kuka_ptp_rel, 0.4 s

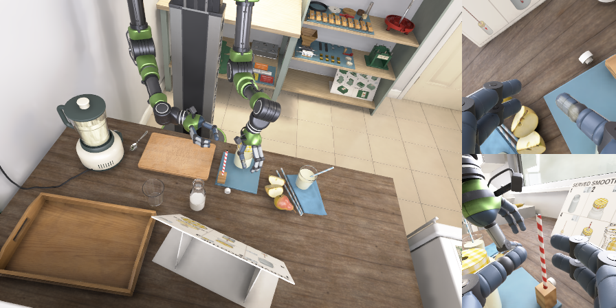R joints -32 3 78 95 -59 -11, 501 204 185, 63 77 0, 77 -63 0, 25, tips 0 -22 146, 12 21 147, -12 21 147. L joints 22 7 103 21 -110 25, 561 368 145, 58 16 -80, -52 -68 -51, 36, tips 0 27 145, 12 -26 147, -12 -26 147. Torso joints 666. Base. Camera 1220 290 1010, -63 0 -78, -15 98 12

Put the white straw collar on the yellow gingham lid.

R: GRIP(25.6)
L: PTP_REL {A1 -0.79, A2 4.02, A3 -7.84, A4 -10.29, A5 0.32, A6 -28.51}
L: GRIP(36.6)
